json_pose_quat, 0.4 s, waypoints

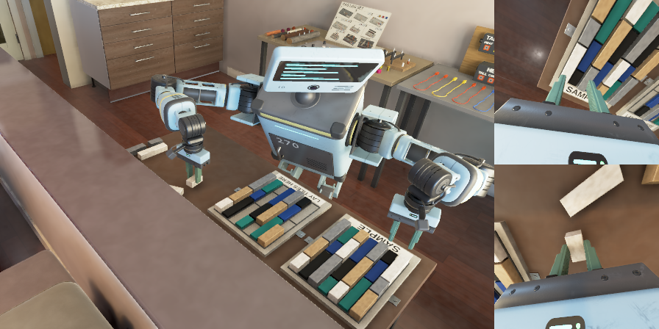R 453 -259 42, -1 0 -100, -12 -99 0, 27. L 475 433 141, 0 -1 -100, 0 -100 1, 40. Base. Camera 1289 375 842, -73 -37 -58, -49 87 6
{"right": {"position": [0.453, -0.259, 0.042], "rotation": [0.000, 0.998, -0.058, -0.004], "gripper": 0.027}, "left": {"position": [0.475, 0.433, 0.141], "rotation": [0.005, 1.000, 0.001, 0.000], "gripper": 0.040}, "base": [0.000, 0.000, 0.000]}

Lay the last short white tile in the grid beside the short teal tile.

{"right": {"position": [0.469, -0.208, 0.093], "rotation": [0.001, 0.997, -0.076, -0.004], "gripper": 0.019}}
